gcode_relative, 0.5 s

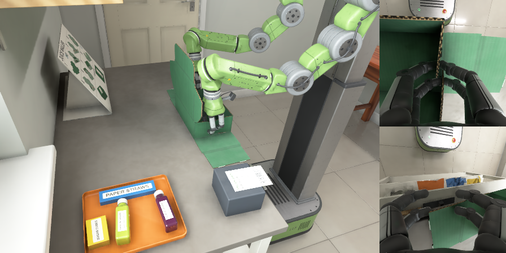R 437 -239 851, -1 37 -93, -2 93 37, 46, tips 19 -32 133, 18 30 130, -18 30 130, -18 -30 130. L 513 127 893, -11 0 -99, -4 100 0, 0, tips 19 -1 143, 18 -15 141, -18 -7 139, -18 7 139. Base. Camera 875 871 1506, -27 -76 -59, -95 32 3

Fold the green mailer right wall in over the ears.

T1 G91 G1 X4.0 Y23.4 Z33.7 A-0.6 B0.1 C-0.1 S48.4
T1 M100 (thumb) 0.0 -2.0 -3.0
T1 M100 (index) 0.0 7.7 2.9
T1 M100 (middle) 0.0 8.7 1.9
T1 M100 (ring) 0.0 -9.2 2.1
T2 G91 G1 X0.0 Y0.0 Z0.0 A0.0 B0.0 C0.0 S0.5
